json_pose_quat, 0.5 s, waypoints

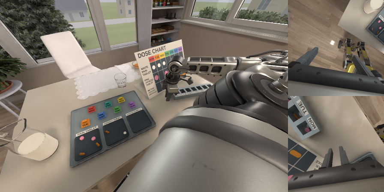R 250 -442 823, 1 -1 -100, -68 73 -1, 21. L 221 337 1108, 0 0 -100, 0 -100 0, 110. Base. Head -48 46. Camera 94 -60 1234, 47 -52 -72, -74 -67 0
{"right": {"position": [0.250, -0.442, 0.823], "rotation": [0.001, -0.364, 0.931, -0.005], "gripper": 0.021}, "left": {"position": [0.221, 0.337, 1.108], "rotation": [0.000, -1.000, 0.000, 0.000], "gripper": 0.110}, "base": [0.000, 0.000, 0.000], "head": [-0.839, 0.800]}

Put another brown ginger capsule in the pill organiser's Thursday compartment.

{"right": {"position": [0.311, -0.257, 0.822], "rotation": [0.001, -0.262, 0.965, 0.001]}, "left": {"position": [0.221, 0.337, 1.107]}}
